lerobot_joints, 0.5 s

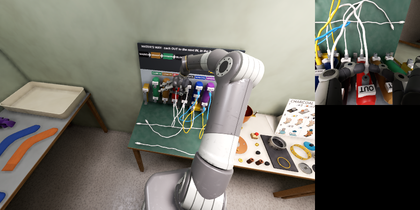R joints 33 42 31 85 -30 60 -90, 705 -92 1051, 14 14 -98, 29 94 18, 7, tips 0 -18 157, 30 126 155, 0 12 160, -30 124 158. Torso joints 844. Base. Head -8 48. Camera 18 146 1712, 66 -9 -74, -14 -99 0
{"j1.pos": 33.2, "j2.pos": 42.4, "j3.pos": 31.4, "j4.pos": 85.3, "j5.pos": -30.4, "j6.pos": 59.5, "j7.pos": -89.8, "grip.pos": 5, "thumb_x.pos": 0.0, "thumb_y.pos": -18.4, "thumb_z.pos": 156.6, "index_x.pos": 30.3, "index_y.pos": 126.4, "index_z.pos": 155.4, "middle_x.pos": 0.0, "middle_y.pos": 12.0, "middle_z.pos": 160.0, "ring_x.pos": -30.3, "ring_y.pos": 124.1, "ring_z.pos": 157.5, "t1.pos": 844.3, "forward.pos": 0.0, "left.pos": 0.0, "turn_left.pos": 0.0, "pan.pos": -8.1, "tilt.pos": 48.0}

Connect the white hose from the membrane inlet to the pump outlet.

{"j1.pos": 32.3, "j2.pos": 44.2, "j3.pos": 30.8, "j4.pos": 82.1, "j5.pos": -31.1, "j6.pos": 61.1, "j7.pos": -90.6, "grip.pos": 0, "thumb_x.pos": 0.0, "thumb_y.pos": -10.4, "thumb_z.pos": 152.4, "index_x.pos": 30.3, "index_y.pos": 126.5, "index_z.pos": 155.6, "middle_x.pos": 0.0, "middle_y.pos": -1.2, "middle_z.pos": 152.7, "ring_x.pos": -30.3, "ring_y.pos": 126.6, "ring_z.pos": 155.0, "t1.pos": 844.3, "forward.pos": 0.2, "left.pos": 0.0, "turn_left.pos": 0.0, "pan.pos": -8.1, "tilt.pos": 48.0}
